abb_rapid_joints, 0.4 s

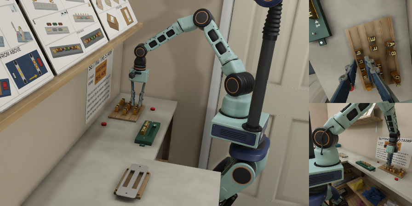R joints 27 42 33 95 -27 52 94, 557 -30 896, 0 0 -100, 98 22 0, 24. Torso joints 346. Base. Camera -293 1864 1665, 34 -87 -35, -91 -40 10
MoveAbsJ [26.6,41.8,32.6,94.7,-27.0,51.6,93.7], vmax, fine, tool0;
g_MoveTo 24.1;
Set_torso [345.7];
Set_base [0.0,0.0,0.0];

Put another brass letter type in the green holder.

MoveAbsJ [25.5,43.2,31.1,95.6,-28.1,48.9,94.7], vmax, fine, tool0;
Set_base [-0.1,-0.1,0.0];
